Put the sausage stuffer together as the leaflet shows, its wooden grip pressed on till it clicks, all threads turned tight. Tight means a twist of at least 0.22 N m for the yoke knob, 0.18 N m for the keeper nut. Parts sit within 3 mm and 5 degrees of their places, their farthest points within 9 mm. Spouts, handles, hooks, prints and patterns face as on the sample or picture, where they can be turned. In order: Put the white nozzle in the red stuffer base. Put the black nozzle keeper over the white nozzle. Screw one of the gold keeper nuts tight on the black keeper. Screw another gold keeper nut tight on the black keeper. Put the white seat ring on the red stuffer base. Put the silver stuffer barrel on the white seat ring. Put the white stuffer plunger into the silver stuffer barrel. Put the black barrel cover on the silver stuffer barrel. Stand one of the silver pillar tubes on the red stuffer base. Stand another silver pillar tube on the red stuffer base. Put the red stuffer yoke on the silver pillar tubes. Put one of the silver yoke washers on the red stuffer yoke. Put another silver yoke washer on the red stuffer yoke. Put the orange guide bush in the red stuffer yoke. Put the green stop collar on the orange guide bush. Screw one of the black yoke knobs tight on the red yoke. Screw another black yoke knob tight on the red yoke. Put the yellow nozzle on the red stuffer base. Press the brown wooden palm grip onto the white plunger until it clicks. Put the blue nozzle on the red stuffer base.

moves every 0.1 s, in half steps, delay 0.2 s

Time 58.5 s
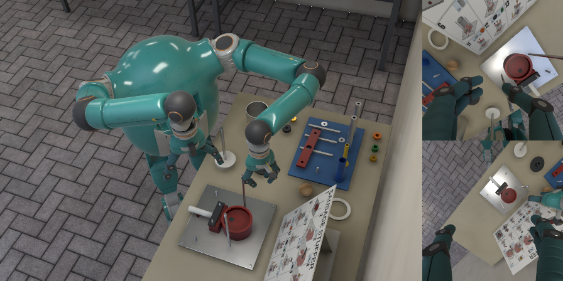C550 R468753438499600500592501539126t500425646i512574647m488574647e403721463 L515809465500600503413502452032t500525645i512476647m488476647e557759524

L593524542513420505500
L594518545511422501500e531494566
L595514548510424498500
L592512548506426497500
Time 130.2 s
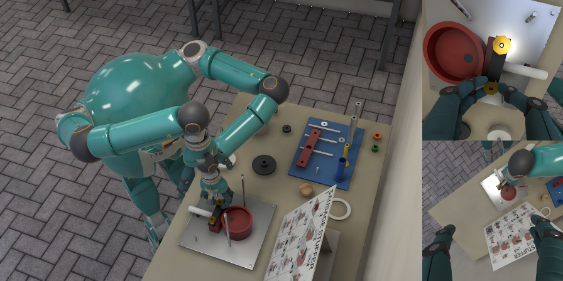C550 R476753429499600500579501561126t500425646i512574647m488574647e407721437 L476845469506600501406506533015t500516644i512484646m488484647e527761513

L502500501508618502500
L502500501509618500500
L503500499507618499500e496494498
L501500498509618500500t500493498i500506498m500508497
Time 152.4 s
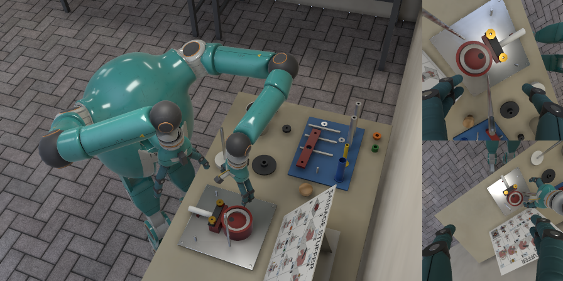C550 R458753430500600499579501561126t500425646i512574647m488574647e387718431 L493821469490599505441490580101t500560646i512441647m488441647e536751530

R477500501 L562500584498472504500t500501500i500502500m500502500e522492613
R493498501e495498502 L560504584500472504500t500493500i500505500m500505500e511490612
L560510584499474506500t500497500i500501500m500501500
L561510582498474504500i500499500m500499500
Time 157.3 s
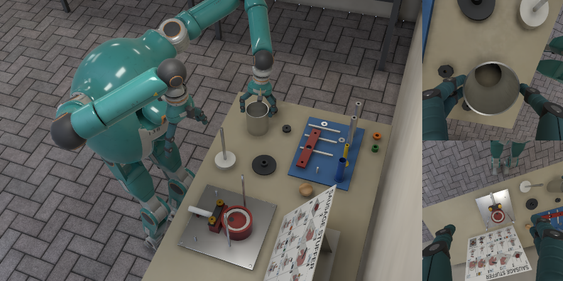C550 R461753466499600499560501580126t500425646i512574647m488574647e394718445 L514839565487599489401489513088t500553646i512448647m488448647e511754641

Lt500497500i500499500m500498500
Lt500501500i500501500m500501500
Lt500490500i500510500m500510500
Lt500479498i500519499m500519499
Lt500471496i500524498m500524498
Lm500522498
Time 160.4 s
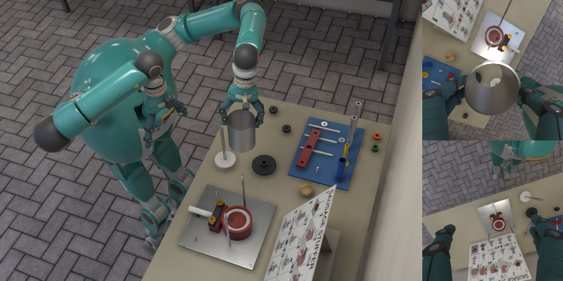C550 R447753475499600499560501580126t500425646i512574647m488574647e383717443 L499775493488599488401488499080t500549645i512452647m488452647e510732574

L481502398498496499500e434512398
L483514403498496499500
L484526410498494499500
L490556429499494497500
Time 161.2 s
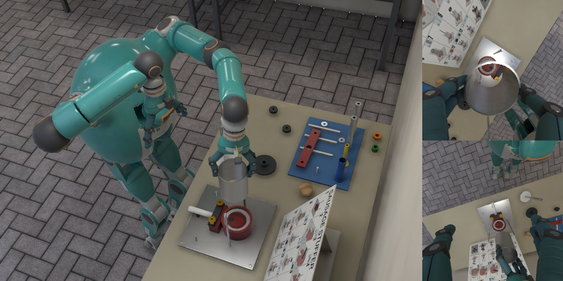C550 R446753475499600499560501580126t500425646i512574647m488574647e383717443 L491787455490599487401488491080t500549645i512452647m488452647e485743535

L502602501500496500500
L500586500500496500500
L500566500
L500536500
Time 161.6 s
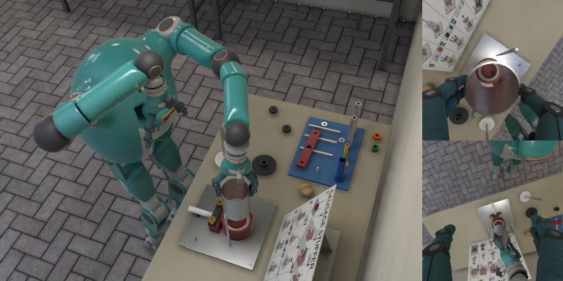C550 R447753475499600499560501580126t500425646i512574647m488574647e383717443 L491810454490599487401489488080t500549645i512452647m488452647e491753536

hold
L500498500
hold
hold
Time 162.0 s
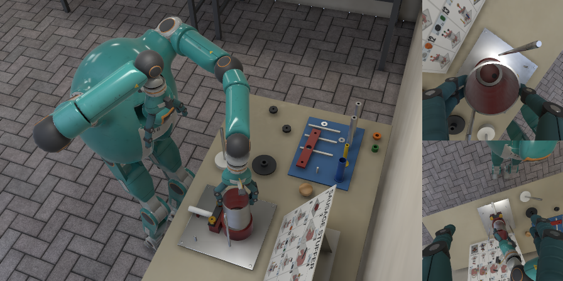C550 R447753475499600499560501580126t500425646i512574647m488574647e383717443 L491820453490599486401489487080t500549645i512452647m488452647e492758536

L497500501
L496504500
L496506500503500499500
L496506500
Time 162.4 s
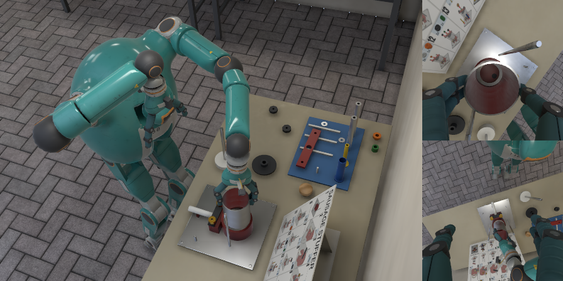C550 R447753475499600499560501580126t500425646i512574647m488574647e383717443 L491820453490599486401489487080t500549645i512452647m488452647e492758536

L496506498
L498508499
L500508500
L500508500
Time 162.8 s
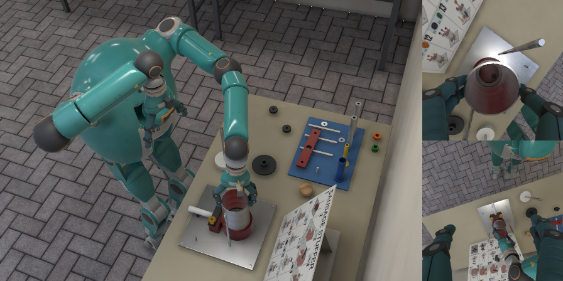C550 R447753475499600499560501580126t500425646i512574647m488574647e383717443 L490822453491599487401489487080t500549645i512452647m488452647e491759535

L500508500
L500508500
L500504500
hold
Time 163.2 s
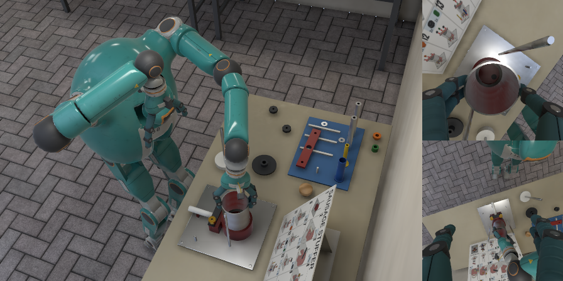C550 R447753475499600499560501580126t500425646i512574647m488574647e383717443 L490824453491599487401489487080t500549645i512452647m488452647e491761535

hold
R511518517500494500500t500507500i500493500m500493500 L500502500t500484499i500514499m500514499
R526538536500488500500t500512500i500488500m500488500e528498508 Lt500499500i500501500m500501500
R537552551500486500500t500511500i500489500m500489500 Lt500501500i500499500m500499500
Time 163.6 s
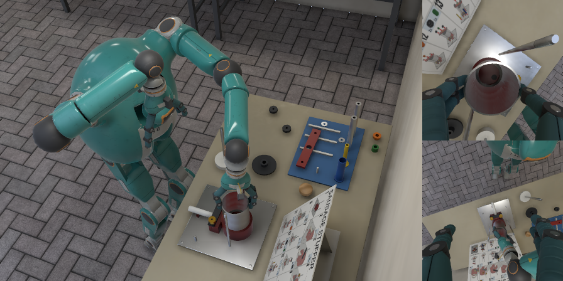C550 R447753476499600499560501580126t500425646i512573647m488573647e383717443 L490825453491599487401489487080t500549645i512452647m488451647e491761535

R542558558500484500500t500509499i500490499m500490499 L500498500t500502500i500498500m500498500
R544562559501482498500t500507500i500489500m500489500 L500476500t500503500i500497500m500497500
R545564560501480498500t500506500i500489500m500489500 L502454505t500504500i500496500m500496500
R543564561501480498500t500506500i500488500m500488500e564508525 L510454532m500497500
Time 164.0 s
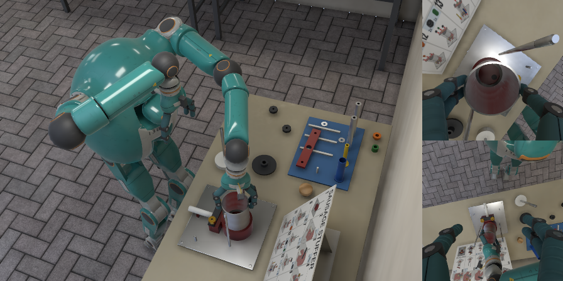C550 R455765487499600499550501587101t500440646i512558647m488558647e393717445 L490825453491599487401489487086t500552645i512450647m488449646e491761535

R543564561500482500500t500507500i500489500m500489500 L520472565t500501500i500499500m500499500
R544562562500482500500t500507500i500489500m500489500 L531486584e570464582
R544562562501482498500t500508500i500488500m500488500 L533496592
R545562560501482498500t500509500i500488500m500488500 L530500593
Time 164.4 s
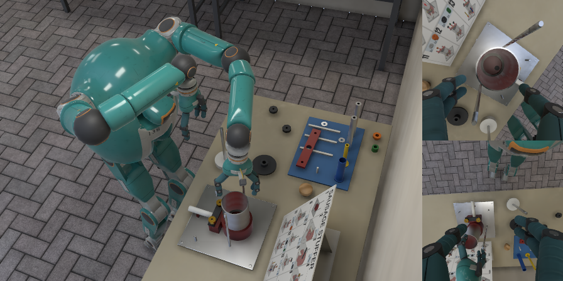C550 R465779500499600499537501593080t500447646i512544647m488544647e407720450 L493816462491599487401490487091t500555645i512447647m488446646e499754543

R544564559501482498500t500509500i500488500m500488500 L529502592
R543564561501482498500t500509500i500488500m500488500e564530542 L530500593502500501500
R542560558501482498500t500511500i500487500m500487500e557528546 L530500588
R537552551501484498500t500512500i500489500m500489500e548526541 L524502571
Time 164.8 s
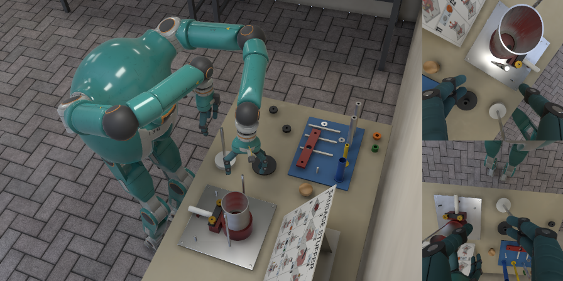C550 R474794513500600500523500597055t500458646i512530647m488530647e423726457 L501816483491599487401490487091t500555645i512447647m488446646e512749562

R527540539501488498500t500512500i500494500m500494500 L517500550
R515524519500494500500t500513500i500496500m500496500 L507504526
R506504505t500504499i500496499m500496499
Rt500512496i500490497m500490497
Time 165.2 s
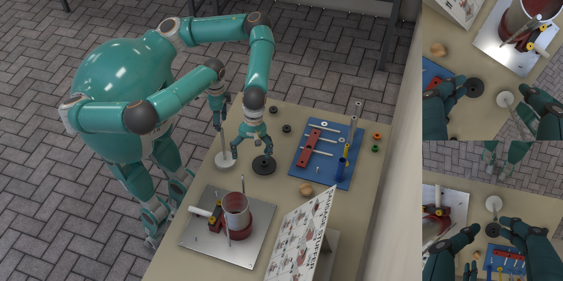C550 R482804524500600500513500599030t500472646i512519647m488519647e434732466 L506817497491599487401490487091t500555645i512447647m488446646e518748577

Rt500504500i500499500m500499500
R498504499t500510497i500495498m500495498
R498524499t500498501i500503501m500503501
R497544496501500503500t500499501i500504501m500504501
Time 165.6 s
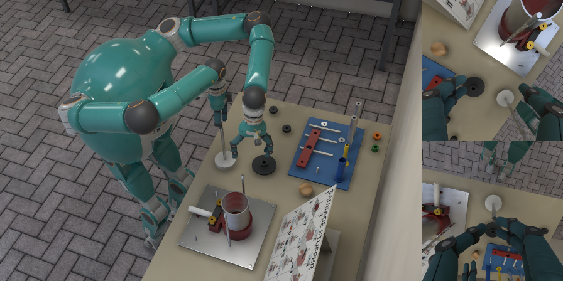C550 R482804524500600500513500599015t500482644i512513646m488513646e435733467 L506816497491599487401490487091t500555645i512447647m488446646e518748578

R499552497
R498550499
R500548500e508518502
R500548500i500501500m500501500 L500498500
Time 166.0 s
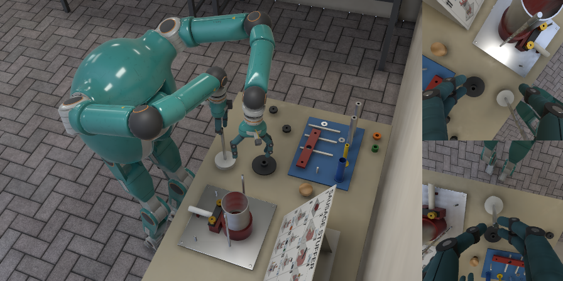C550 R482814523499600500513500599018t500481645i512516646m488516646e436737466 L506816497491599487401490487091t500555645i512447647m488446646e518748578

R500548500
R498552499
R500548500
R500548500
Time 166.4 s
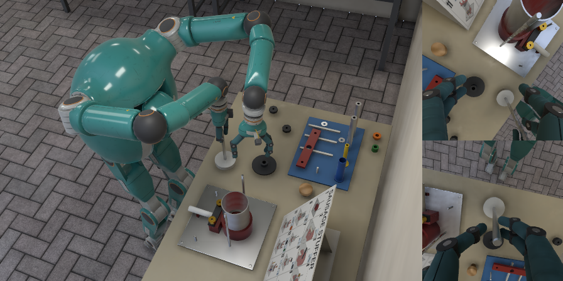C550 R481824523499600500513500599019t500481645i512517647m488517647e438742466 L506816497491599487401490487091t500555645i512447647m488446646e518748578

R500546500
R500540500t500504500i500496500m500496500e507516504
R500524500i500495500m500495500
Rt500504500i500495500m500495500
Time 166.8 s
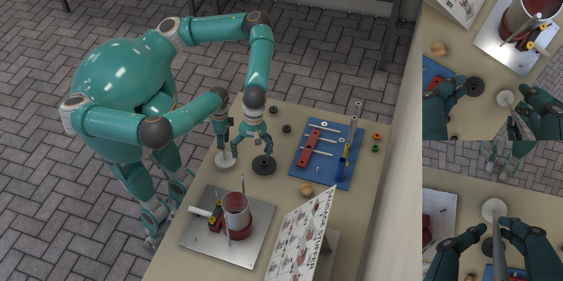C550 R481835523499600500513500599019t500482645i512517646m488517647e441748466 L506816497491599487401490487091t500555645i512447647m488446646e518748578

Rt500504500i500495500m500495500
Rt500504500i500495500m500495500
Rt500504500i500495500m500495500
Rt500504500i500495500m500494500
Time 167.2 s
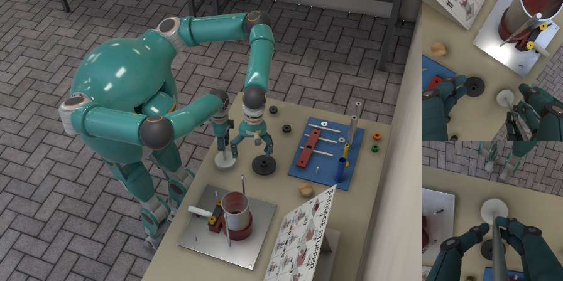C550 R481837523499600500512500599008t500487645i512512647m488512647e441749467 L506816497491599487401490487091t500555645i512447647m488446646e518748578

Rt500502501i500495500m500494500
Rt500506497i500495497m500495497
Rt500512493i500490494m500490494
Rt500518490i500487493m500486492
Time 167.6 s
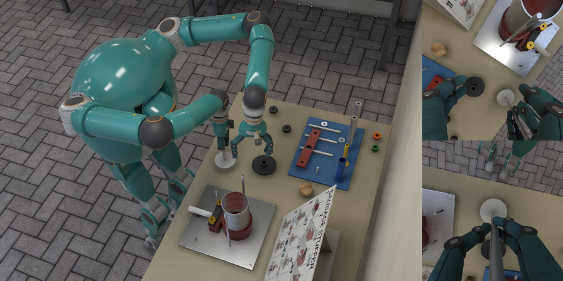C550 R481836523499600500512500599002t500489646i512508647m488508648e441749467 L506816497491599487401490487091t500555645i512447647m488446646e518748578

hold
hold
Ri500491496m500487494
hold
